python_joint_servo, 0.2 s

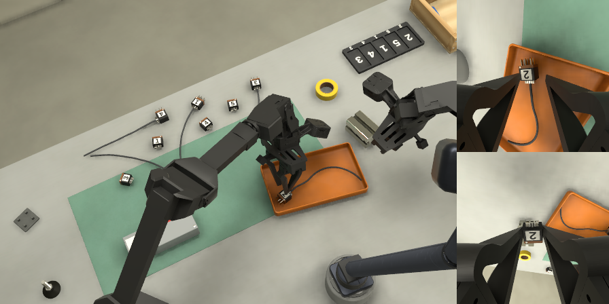R joints 68 -10 120 -15 64 54, 219 -199 132, 26 2 -97, -33 94 -7, 24. L joints 59 44 63 17 94 -29, 252 38 37, -43 13 -89, 90 11 -42, 34. Camera -310 275 1227, 50 -11 -86, -35 -93 -9
right.servo_j([1.190, -0.172, 2.098, -0.260, 1.116, 0.947])
right.gripper.move(0.024)
left.servo_j([1.022, 0.764, 1.095, 0.305, 1.645, -0.498])
left.gripper.move(0.034)

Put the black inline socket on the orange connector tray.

right.servo_j([1.193, -0.160, 2.093, -0.260, 1.112, 0.959])
right.gripper.move(0.014)
left.servo_j([1.036, 0.705, 1.097, 0.269, 1.676, -0.472])
